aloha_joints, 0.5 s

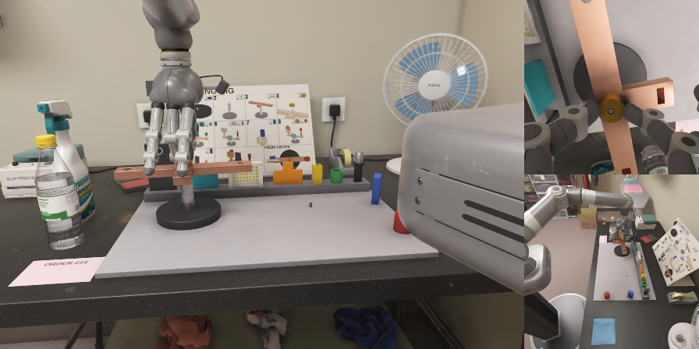R joints -56 77 -78 76 44 99 164, 685 214 153, -1 1 -100, -85 53 2, 25, tips 0 -26 176, 30 98 176, 0 23 178, -30 104 173. Torso joints 753. Camera -33 357 330, 87 -39 -30, -42 -91 -2
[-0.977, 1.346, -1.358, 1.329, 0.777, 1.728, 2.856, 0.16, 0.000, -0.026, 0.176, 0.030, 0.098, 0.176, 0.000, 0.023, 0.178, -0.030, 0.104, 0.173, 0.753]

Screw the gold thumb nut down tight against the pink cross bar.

[-0.982, 1.366, -1.385, 1.334, 0.795, 1.752, 2.996, 0.27, 0.000, -0.034, 0.176, 0.030, 0.109, 0.169, 0.000, 0.031, 0.179, -0.030, 0.114, 0.166, 0.753]
